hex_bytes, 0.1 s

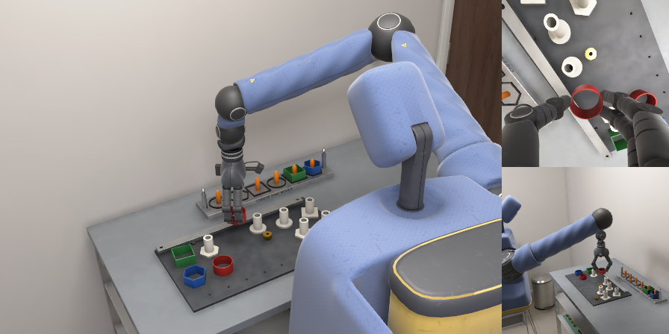R -94 917 1338, -1 100 0, -11 0 -99, 47, tips 0 -36 176, 15 35 178, -15 34 178. Base. Camera 1822, -3 50 87, 100 6 0

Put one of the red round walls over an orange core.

8667017ED7F37F576EC9E800800800800800800800800800800800800
